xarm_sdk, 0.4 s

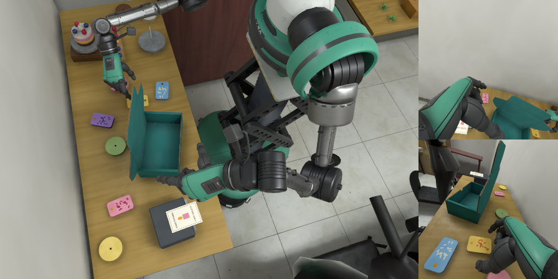R 494 -117 878, -33 12 -93, 35 94 0, 46, tips 15 5 124, 15 88 125, 6 44 74, -10 40 66, -21 39 60. L 416 311 1163, 23 -71 -66, -91 -40 12, 72, tips 15 12 123, 15 -106 124, 6 -44 74, -10 -40 67, -21 -39 60. Base. Camera 456 530 1792, -17 -37 -91, -95 29 6
right.set_servo_cartesian([493.7, -116.9, 878.2, -179.9, -20.8, 159.7])
right.set_gripper_position(410)
right.move_thumb(15.2, 4.7, 124.4)
right.move_index(15.3, 88.3, 125.3)
right.move_middle(6.3, 43.7, 73.9)
right.move_ring(-10.1, 40.5, 65.9)
right.move_little(-21.5, 39.0, 59.9)
left.set_servo_cartesian([415.7, 311.1, 1163.0, 169.8, -47.8, -58.7])
left.set_gripper_position(638)
left.move_thumb(15.1, 12.3, 123.0)
left.move_index(15.5, -105.5, 123.8)
left.move_middle(5.8, -43.9, 74.4)
left.move_ring(-10.0, -40.3, 66.7)
left.move_little(-21.0, -39.1, 59.8)
base.move(0.0, 0.0, 0.0)

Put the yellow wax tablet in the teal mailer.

right.set_servo_cartesian([500.9, -93.4, 858.5, -179.3, -15.2, 174.4])
right.set_gripper_position(411)
right.move_thumb(15.3, 4.8, 124.0)
right.move_index(15.5, 88.6, 124.9)
right.move_middle(6.3, 44.1, 74.1)
right.move_ring(-10.1, 40.7, 65.8)
right.move_little(-21.2, 39.1, 60.1)
left.set_servo_cartesian([415.6, 311.1, 1163.0, 169.8, -47.8, -58.7])
left.set_gripper_position(633)
left.move_thumb(15.0, 12.0, 123.1)
left.move_index(15.7, -105.7, 124.2)
left.move_middle(5.8, -43.9, 74.3)
left.move_ring(-10.1, -40.6, 66.6)
left.move_little(-20.7, -39.1, 59.8)
base.move(-0.1, 0.0, 0.0)
